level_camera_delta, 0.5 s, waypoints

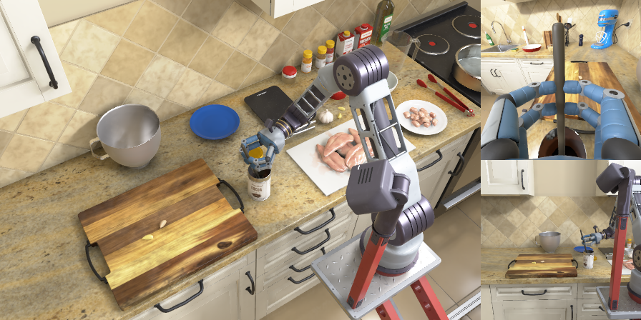R 1 1137 965, -71 25 -66, -67 4 74, 5, tips 18 -11 129, 18 10 129, -18 10 128, -18 -11 128. Base. Camera 1339, -1 76 65, 100 2 0

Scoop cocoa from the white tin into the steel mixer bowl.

R515494502487500521495t500516489i500473479m500473480r500526481
